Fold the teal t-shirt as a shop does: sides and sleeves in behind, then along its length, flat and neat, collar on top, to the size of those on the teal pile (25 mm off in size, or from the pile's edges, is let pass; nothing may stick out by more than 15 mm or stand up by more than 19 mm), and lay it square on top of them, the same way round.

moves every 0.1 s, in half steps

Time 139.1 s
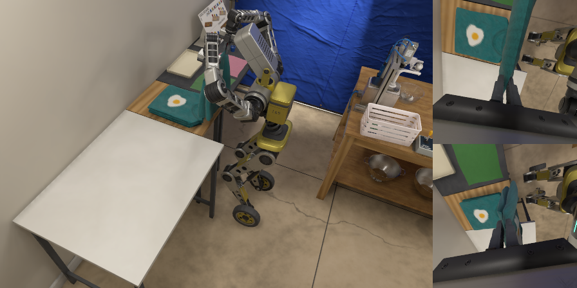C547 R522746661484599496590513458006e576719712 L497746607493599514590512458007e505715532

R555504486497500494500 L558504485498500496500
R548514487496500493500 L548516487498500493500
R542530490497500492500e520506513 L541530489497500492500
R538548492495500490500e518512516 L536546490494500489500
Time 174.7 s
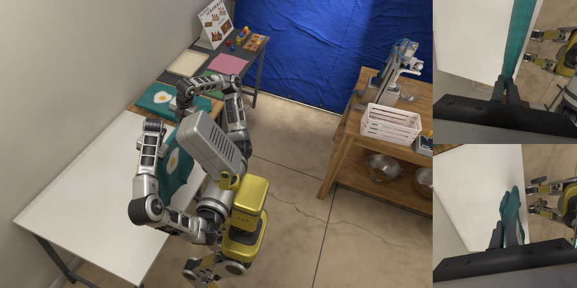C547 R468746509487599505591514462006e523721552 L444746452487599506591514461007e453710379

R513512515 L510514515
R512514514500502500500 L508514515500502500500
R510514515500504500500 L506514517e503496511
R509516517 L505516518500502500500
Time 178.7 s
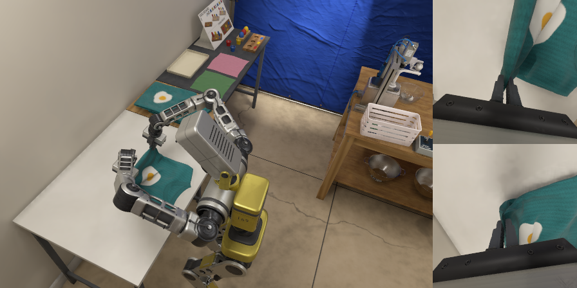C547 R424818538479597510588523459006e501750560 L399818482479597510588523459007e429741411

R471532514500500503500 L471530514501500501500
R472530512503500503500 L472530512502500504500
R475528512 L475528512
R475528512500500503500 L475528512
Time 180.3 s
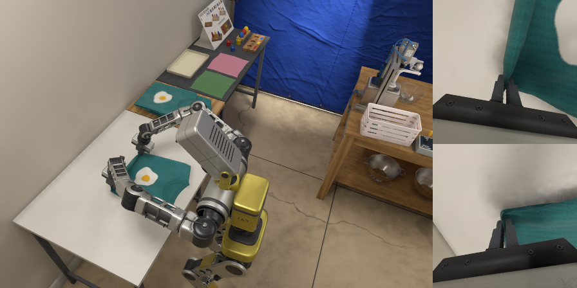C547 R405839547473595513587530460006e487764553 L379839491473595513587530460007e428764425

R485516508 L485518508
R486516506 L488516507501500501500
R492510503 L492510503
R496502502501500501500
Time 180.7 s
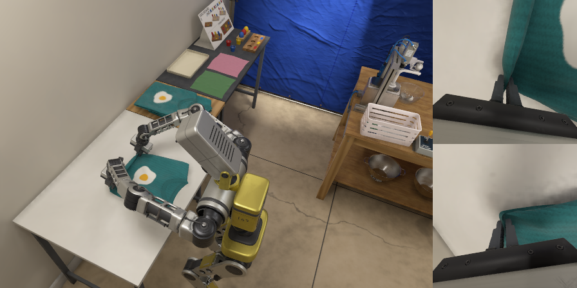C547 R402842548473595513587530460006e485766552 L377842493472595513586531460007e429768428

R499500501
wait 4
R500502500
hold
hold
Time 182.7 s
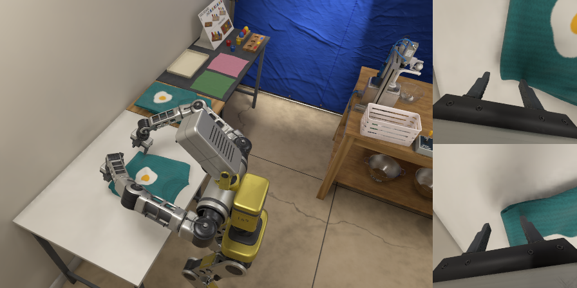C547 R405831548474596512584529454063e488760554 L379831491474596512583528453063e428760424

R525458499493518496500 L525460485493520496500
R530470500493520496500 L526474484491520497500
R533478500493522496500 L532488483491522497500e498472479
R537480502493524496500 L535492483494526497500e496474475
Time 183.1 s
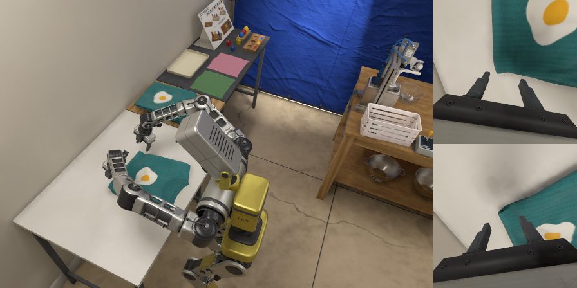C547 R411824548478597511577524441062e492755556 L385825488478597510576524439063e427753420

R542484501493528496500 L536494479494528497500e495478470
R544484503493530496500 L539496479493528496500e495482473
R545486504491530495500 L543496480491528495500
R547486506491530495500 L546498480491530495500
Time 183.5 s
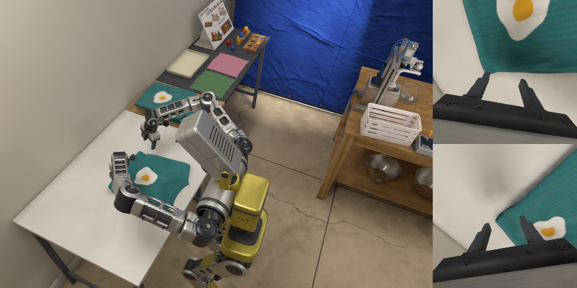C547 R420820548483598509563518425062e499752560 L393824484482598510562519424063e426749414

R550490505491532495500 L547496479493532496500
R551490504493532496500 L549496477493532496500
R552492503491532495500 L552498477491532495500
R550492500491534495500 L550498479491534495500
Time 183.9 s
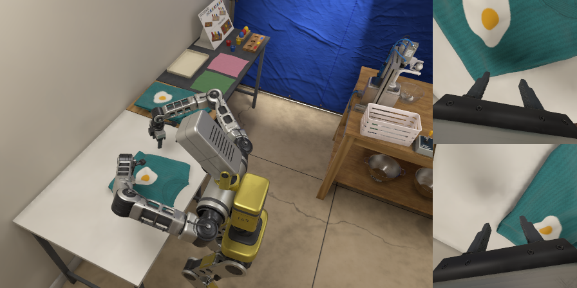C547 R431818549488599507544511411062e507751563 L404823479487599508542513410063e426746408

R547492497491534495500 L550498479491534495500
R544492494491534495500 L552500477491532495500
R542494493494534495500 L552502477493532496500
R541496492496532496500 L550502479493532496500e504486487
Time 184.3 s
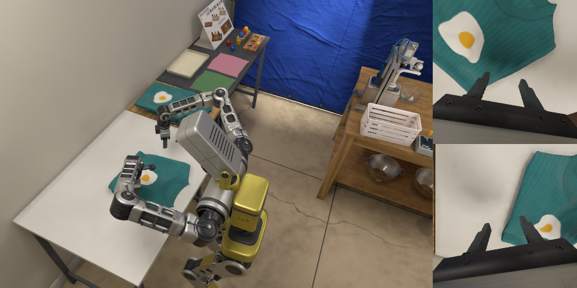C547 R441816548493600503520505402062e513751566 L415823475492600505519506402063e426744404

R539494490497532497500e526492505 L549506480496532496500
R539494490497532497500 L548510481496532496500
R535494489497532497500 L546514483496532496500
R534496490497530497500 L546516483496530496500
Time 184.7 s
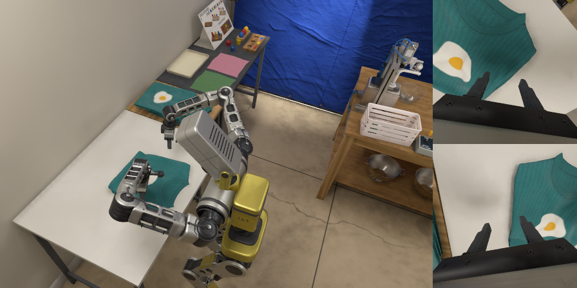C547 R449815546495600503496503400062e519750567 L425825470495600503496502400063e426743402

R532498492497528494500 L545518484497528497500
R529498489498526496500 L542520485497526497500
R527496489497526497500 L538522486498524496500
R527498489497524497500 L536522488498524496500
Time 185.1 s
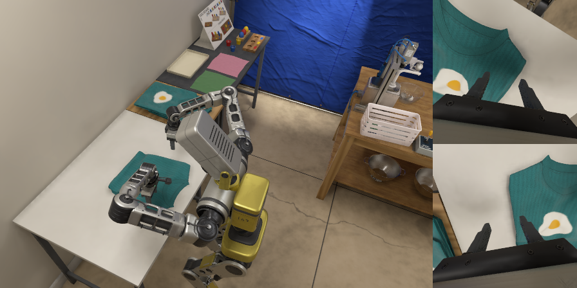C547 R455814544498600502476501403062e524750568 L434829467498600502476501403063e425744401

R524500489497522497500 L535520489497522497500
R520500491499520499500 L532518489497520497500
R517498491499518499500 L528518491499518499500
R515498492499516499500 L524516492499514499500
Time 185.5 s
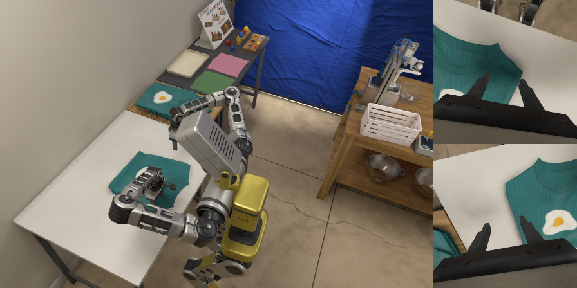C547 R460814542499600500462500408062e527751569 L441833465499600500461500408063e425746402

R508500494 L515508495499508499500
hold
hold
R500500500
L499502501
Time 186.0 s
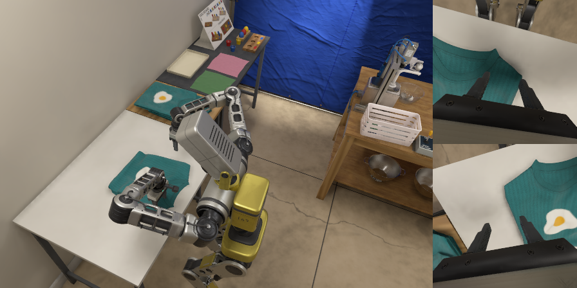C547 R461814541500600500458500409062e527751569 L443834464500600500458500409063e425747402

L499510501
L500520500e500504508
L501528501
L501532501
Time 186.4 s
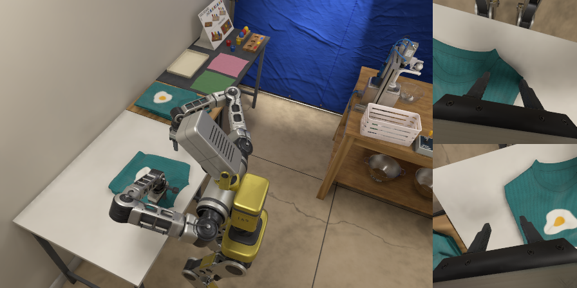C547 R461814541500600500458500409062e527751569 L442838465500600500458500409063e425748404

L501536501
L501536501
L501530501
L501524501
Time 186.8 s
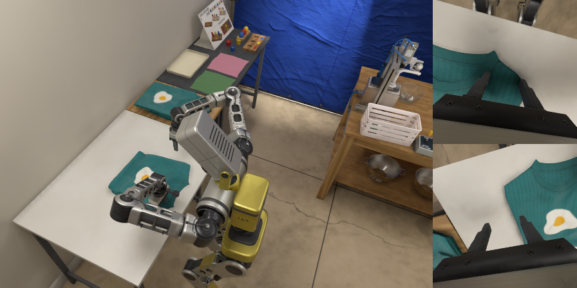C547 R461814541500600500458500409062e527751569 L443845465500600500458500409063e424752406

L500514500500500500497
hold
L501508499500500500490
hold
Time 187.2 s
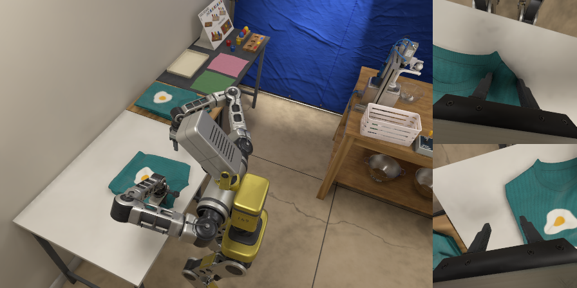C547 R461814541500600500458500409062e527751569 L443846465499600500458500409051e424753407

hold
hold
L501506499500500497494
hold
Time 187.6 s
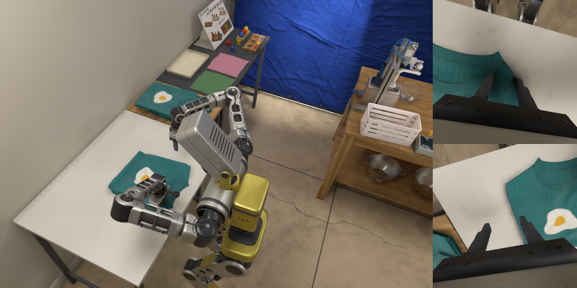C547 R461814541500600500458500409062e527751569 L443846465499600500458500409046e424753407

hold
hold
L501508499499502499492
hold
L501506499501500499500
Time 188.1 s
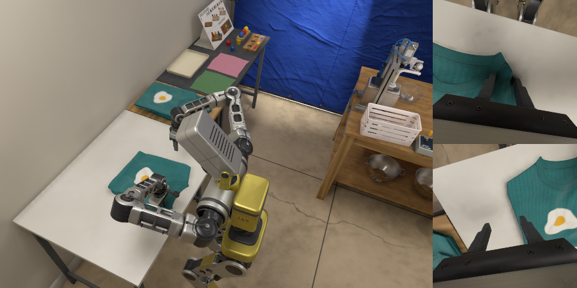C547 R461814541500600500458500409062e527751569 L443846465499600499458499409038e424753407

hold
L501508499500500497493
L501508499499500499500
hold
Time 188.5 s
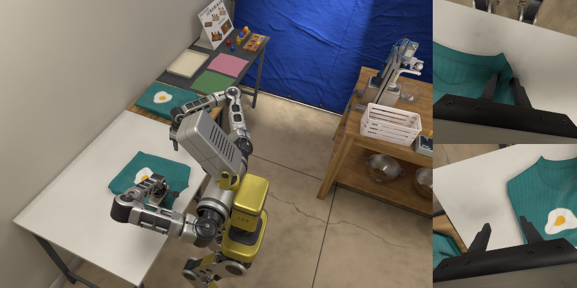C547 R461814541500600500458500409062e527751569 L443846465500600500458500409032e424753407

hold
L503506500501500499492
hold
hold
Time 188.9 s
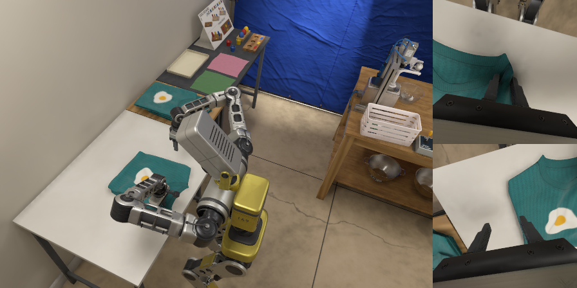C547 R461814541500600500458500409062e527751569 L443846465499600500458500409024e424753407

L503508497
L503508497499500499493
hold
hold
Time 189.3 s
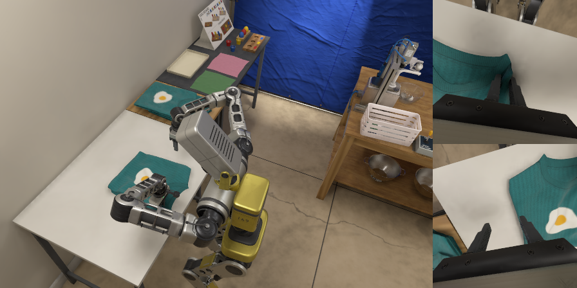C547 R461814541500600500458500409062e527751569 L443846465499600500458499409018e424753407

hold
L501506499500502497492
hold
hold
hold
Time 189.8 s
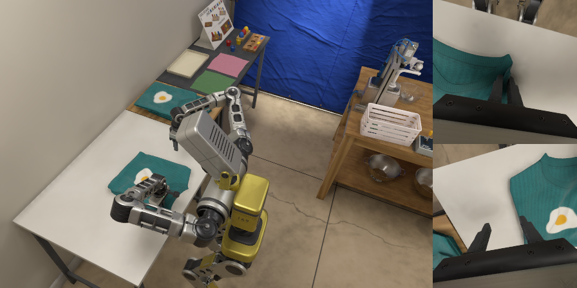C547 R461814541500600500458500409062e527751569 L443846465500600500458500409011e424753407

L501508499500500500495
L501508499500500500495
L501506499
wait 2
L501506499500500497490
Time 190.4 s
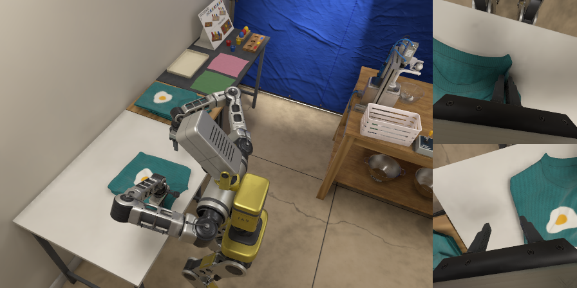C547 R461814541500600500458500409062e527751569 L443846465499600500458500409005e424753407

hold
hold
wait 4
L500494500
L500482500
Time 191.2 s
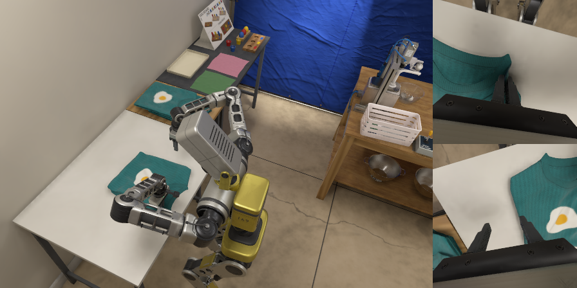C547 R461814541500600500458500409062e527751569 L443845465500600500458500409005e424753406

L497470500
L496462502
L493458502
L493458502
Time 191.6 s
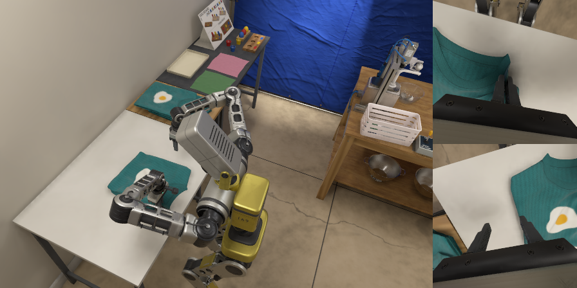C547 R461814541500600500458500409062e527751569 L442838465500600500458500409004e424749404

L490454502e508470491
L489452503e508472491
L486450503500500503500
L483448503
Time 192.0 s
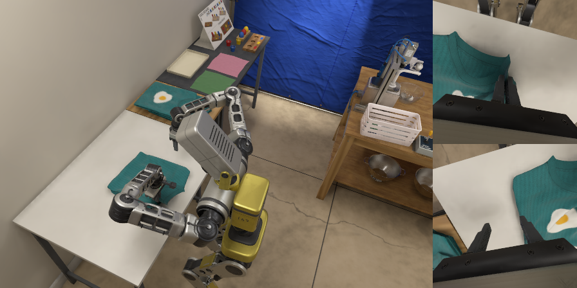C547 R461814541500600500458500409062e527751569 L440828466500600500458500409004e426743401

L477446504500500503500
L473444505
L470444505501500501500
L469444507501500501500
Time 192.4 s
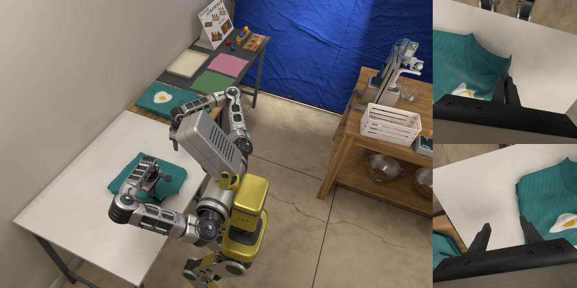C547 R461814541500600500458500409062e527751569 L434816467498600501458500409004e427739398

L466444507500500503500
L465446505502500504500e511478494
Re501492499 L462446505
L459446506502500504500
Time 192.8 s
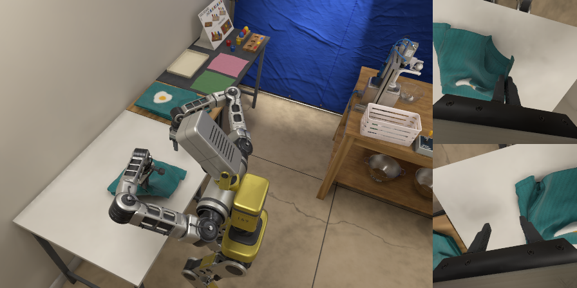C547 R461814541500600500458500409062e527751569 L427804468496600502458500409004e429735396

L458446507502500504500
L456446508502500504500
L454448509502500504500
L451452509502500504500
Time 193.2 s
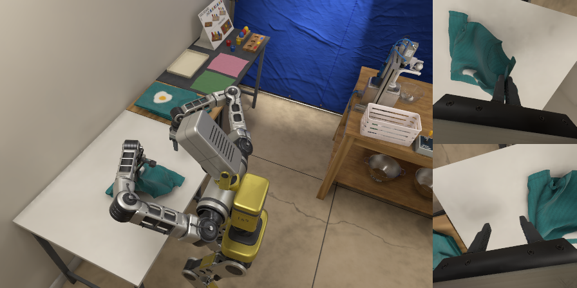C547 R461814541500600500458500409062e527750568 L417793470494600503458500409004e430733397

L451454509502500504500
L451456509502500504500
L451462509502500507500
L451466509502498507500
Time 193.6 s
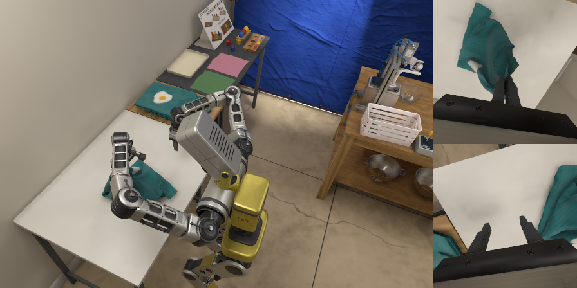C547 R461814541500600500458500409062e527750569 L407784471491600504458500409004e431732400

L454466509503498506500
L454468509503500506500
L454472509503500506500
L455476507502500507500
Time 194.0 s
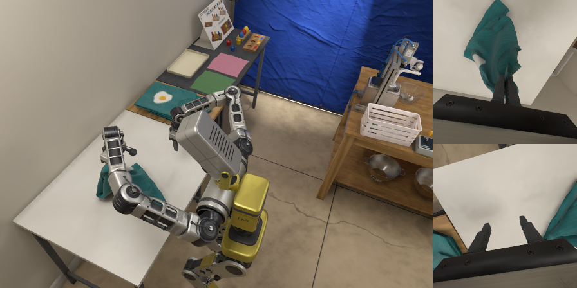C547 R461814541500600500458500409062e527750569 L397777473488599506458500409004e431732404

L455478507502500507500
L458480507503500506500
L462482508503500506500
L463482507503500506500
